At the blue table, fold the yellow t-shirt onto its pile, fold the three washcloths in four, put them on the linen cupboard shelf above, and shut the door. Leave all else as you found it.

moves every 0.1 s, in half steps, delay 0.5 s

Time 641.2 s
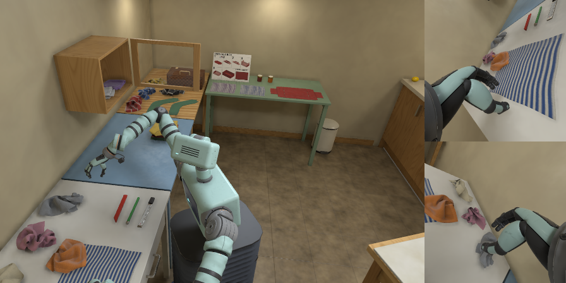C532 R369735538481598491411479459040t513513604i517566605m503566605e439689613 L408771409489599510573515433042t513488604i517434605m504433605e497751379

R437596500500478488500e437634470
R445610440502464486500e420628437
R461608384506450489500
R480592346509442495500
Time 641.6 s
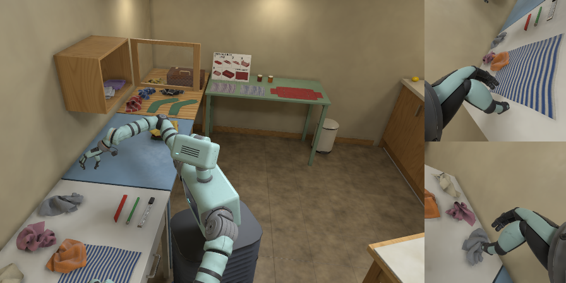C532 R356736554478597487410475464040t513513604i517566605m503566605e439704620 L408770409489599510573515433042t513488604i517434605m504433605e497751379

R499570328510438499500
R514546332512440504500e433532380
R523526358511450506500e451510399
R523512400507464507500e468504425
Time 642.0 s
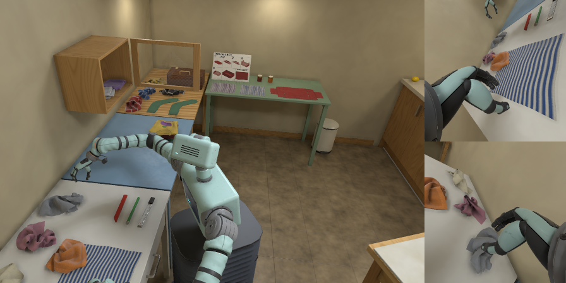C532 R343758549491598484418483446040t513513604i517566605m503566605e426731614 L407771410490599510573514433042t513488604i517434605m504433605e497750380

R515502446503478504500
R507498481
hold
hold
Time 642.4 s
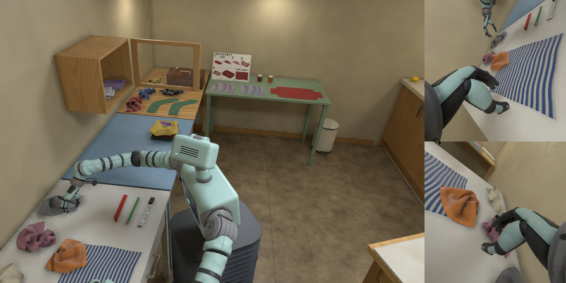C532 R342773514498599489449490414040t513513604i517566605m503566605e409745589 L407771409490599510573514433042t513488604i517434605m504433605e497751379

hold
R502498500t500503500i500497500m500497500 L499498506500498500500t500497500i500503500m500503500
Rt500505500i500495500m500495500 L496496512500496500500t500495500i500505500m500505500
R502500498500498500500t500503500i500498500m500499500 L489496521500494500500m500505500
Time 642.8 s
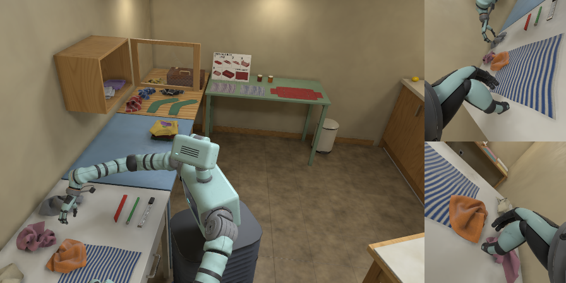C532 R345774503497600492462491408040t513513604i517566605m503566605e405745579 L408771409489599510573515433042t513488604i517434605m504433605e497751379

R500504498t500511499i500493499m500497499 L484498532500490500500t500499500i501500500m500501500
R499506496502498500500t500501500i500499500m500499500 L478498544498486500500t500493499i500504499m500502499
R499506494502498500500t500509498i500493498m500495499 L473498551498482500500t500499500i500502500m500501500
R499506494502496500500t500497501i500501501m500499501 L468500556500480500500t500495499i500503500m500502500
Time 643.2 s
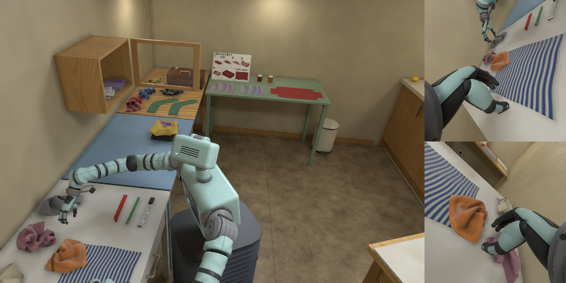C532 R345774503497600492462491408037t513514604i517564605m504564605e405745579 L407771410490599510574515434039t513487604i517435605m504435605e497751380

R499508494i500502501 L468500558500480500500t501486497i500509499m500506499
R499508494500496500500 L468502556500478498500t500498500i500501500m500501500
R499508494500496500500m500501500 L469502554498478500500t500505501i500497500m500499500
R499508492502496500500 L469502552498480500500i500495501m500497501
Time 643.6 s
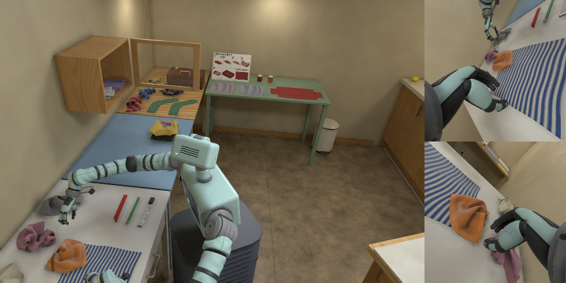C532 R344776502497600493463492407027t513521604i517559605m504561605e405746577 L403771418489599508579514441030t513481604i518439605m504438605e493751381

R499506492 L469504550500480500500
R499508492500498500500 L469506548500478500500e456514541
R501508492500496500500 L470506546498478500500
R501508494502496500500 L470506544498480500500
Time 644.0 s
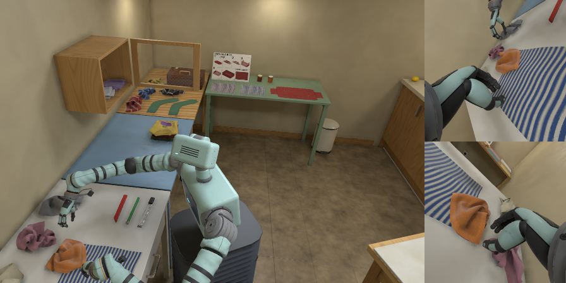C532 R343778501498600493466493406029t513519605i517560606m504560606e404746575 L395772430490599506588512455020t513475603i518444605m504442605e485752385

R499508494502496500500 L470506542500480500500
R499508492 L471508538500478498500
R499508490500496500500 L471510538501478496500
R499508492502496500500 L471514537499478496500
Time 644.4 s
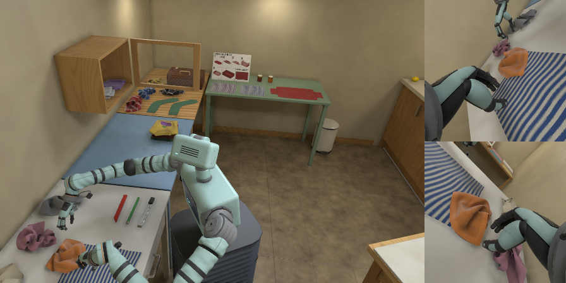C532 R343781499498600494468494405030t513519605i517560606m503561605e404747572 L388774441490599504595511469029t513482604i518440605m504439605e475753393

R499506492502496500500 L471518535499478496500
R501508492 L471520533501478496500
R501508492500498500500 L472524531501478496500
R499506492502496500500 L474526529499478496500
